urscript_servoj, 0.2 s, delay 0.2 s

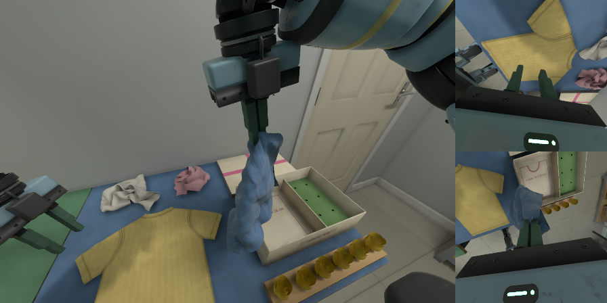R joints 156 27 -86 98 -58 116 77, 421 -143 380, -1 -21 -98, -1 -98 21, 2. L joints 125 58 -85 107 112 -89 -62, 472 242 179, -13 -31 -94, 93 -38 -1, 33. Torso joints 343. Base. Head -17 34. Camera 222 -30 501, 79 -24 -57, -30 -95 0
servoj([2.7219, 0.4696, -1.4933, 1.7097, -1.0161, 2.0302, 1.3395]) # right
rq_move(250) # right
servoj([2.1885, 1.0167, -1.4755, 1.8625, 1.9589, -1.5500, -1.0851]) # left
rq_move(179) # left
set_torso([0.343])
set_base([0.000, 0.000, 0.0000])
set_head([-0.3012, 0.5998])

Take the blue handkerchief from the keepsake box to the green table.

servoj([2.7230, 0.4661, -1.4929, 1.7091, -1.0148, 2.0300, 1.3416]) # right
rq_move(244) # right
servoj([2.1883, 1.0202, -1.4753, 1.8639, 1.9590, -1.5500, -1.0869]) # left
set_base([-0.054, 0.042, 0.0001])
